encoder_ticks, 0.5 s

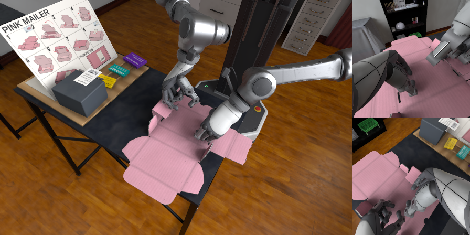R joints 34 14 -47 89 19 -92 134, 644 -25 802, 14 57 -81, 31 -80 -51, 20, tips 15 24 122, 17 75 123, 6 47 80, -11 44 71. L joints 38 31 -69 85 20 -41 85, 650 45 744, -7 -42 -90, -100 1 7, 7, tips 17 -32 121, 19 -65 121, 7 -47 79, -11 -44 70. Torso joints 780. Base. Camera 1060 160 1308, -57 -28 -78, -52 85 7
2435,2202,1518,3065,2262,1006,3576,20,15,24,122,17,75,123,6,47,80,-11,44,71,2481,2403,1266,3020,2277,1580,3021,7,17,-32,121,19,-65,121,7,-47,79,-11,-44,70,780,0,0,2048

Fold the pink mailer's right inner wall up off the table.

2433,2203,1518,3069,2261,1006,3577,21,16,25,123,16,77,124,6,47,80,-11,44,71,2478,2404,1268,3023,2275,1580,3021,11,17,-31,122,18,-70,123,7,-47,78,-11,-44,70,780,0,0,2048
